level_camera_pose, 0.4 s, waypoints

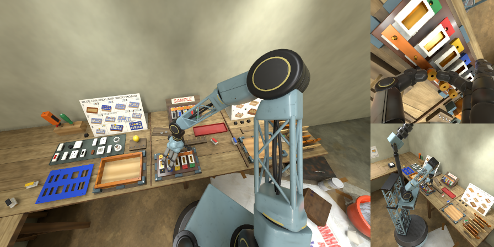R -66 810 353, -12 98 -19, -52 -22 -83, 17, tips 0 -22 157, 30 108 170, 0 19 160, -30 94 176. Base. Head 35 52. Camera 863, 0 79 61, 100 0 0
R484702338488598481448478417017t500500500i500500500m500500500r500500500 B500500500 E500500

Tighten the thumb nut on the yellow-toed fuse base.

R484702338488597481448478418021t500497500m500503500 E499500
